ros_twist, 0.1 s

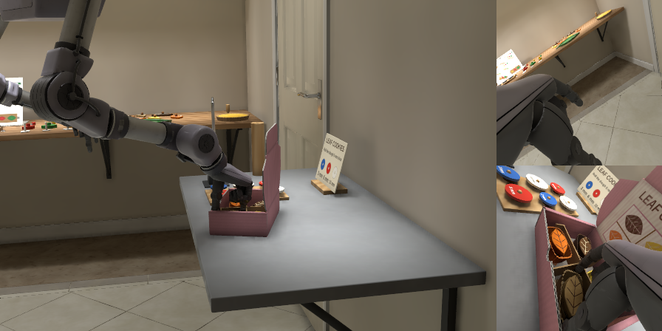R 284 -303 823, 1 0 -100, 100 4 1, 54, tips 15 -2 125, 25 92 125, 5 43 69, -12 41 61, -27 39 55. L 302 509 892, 18 6 -98, -54 -83 -15, 55, tips 15 1 125, 25 -94 126, 5 -44 74, -11 -40 66, -27 -38 59. Base. Camera -575 -1410 1247, 62 75 -21, 77 -64 -3

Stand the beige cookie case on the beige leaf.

right_twist: {linear: {x: 0.000, y: 0.000, z: 0.000}, angular: {x: 0.00, y: 0.00, z: 0.00}}
right_gripper: {position: 0.055}
right_thumb: {thumb_x: 0.000, thumb_y: 0.000, thumb_z: 0.000}
right_index: {index_x: 0.000, index_y: 0.000, index_z: 0.000}
right_middle: {middle_x: 0.000, middle_y: 0.000, middle_z: 0.000}
right_ring: {ring_x: 0.000, ring_y: 0.000, ring_z: 0.000}
right_little: {little_x: 0.000, little_y: 0.000, little_z: 0.000}
left_twist: {linear: {x: 0.000, y: 0.000, z: 0.000}, angular: {x: 0.00, y: 0.00, z: 0.00}}
left_gripper: {position: 0.055}
left_thumb: {thumb_x: 0.000, thumb_y: 0.000, thumb_z: 0.000}
left_index: {index_x: 0.000, index_y: 0.000, index_z: 0.000}
left_middle: {middle_x: 0.000, middle_y: 0.000, middle_z: 0.000}
left_ring: {ring_x: 0.000, ring_y: 0.000, ring_z: 0.000}
left_little: {little_x: 0.000, little_y: 0.000, little_z: 0.000}
cmd_vel: {linear: {x: 0.000, y: 0.000}, angular: {z: 0.00}}
